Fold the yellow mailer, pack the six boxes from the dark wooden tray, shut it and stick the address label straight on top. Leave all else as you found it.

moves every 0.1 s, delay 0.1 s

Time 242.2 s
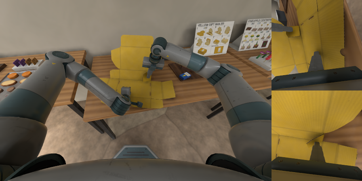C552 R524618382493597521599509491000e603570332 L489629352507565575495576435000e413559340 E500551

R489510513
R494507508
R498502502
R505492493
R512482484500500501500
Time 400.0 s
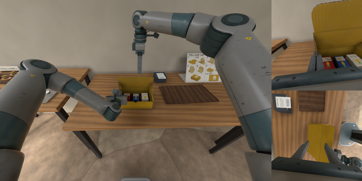C540 R505568388500600500496500400070e569508331 L470606385498528596600497503002e401542332 E500539

R492522476500497500500
R498524477
R499525481500499500503
R500528486500500500503
R500529491
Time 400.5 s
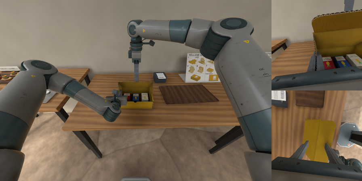C540 R501577380500600500500500400073e571511332 L469607385498528596600497503002e401542332 E500539

R500528496
R500526500
R500524503
R500523506502500500493
R500520505509500500500
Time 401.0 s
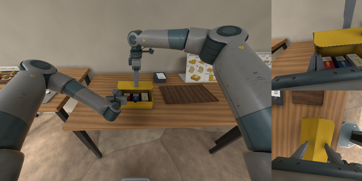C540 R501586380500600500500500400066e572515333 L469607385498528596600497503002e400542332 E500539

R501516503518500500493
R501512502525500500500e519485492
R501509504530500500493e518481490
R501507506531500500500e512481490
R501506506529500500493
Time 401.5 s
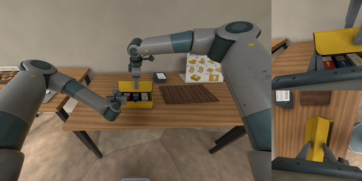C540 R501591382501596527500527404053e577512332 L469607385497529596600497504002e401542332 E500539

R500503505521500501494
R500502502512500501500
hold
hold
hold
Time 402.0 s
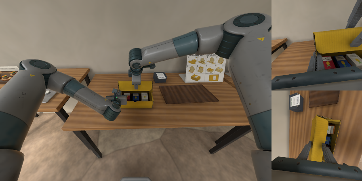C540 R501592383500588548500548412047e579508329 L469607385497529596600497504002e400542332 E500539

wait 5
L501500499
hold
hold
R501498497483501499517e500521509 L501500499500500499515
R501495492468500500500
R501495491468500501500
R500496493 L500499497501500500500
R499497495491499501500 L500498478505500500500e496524500
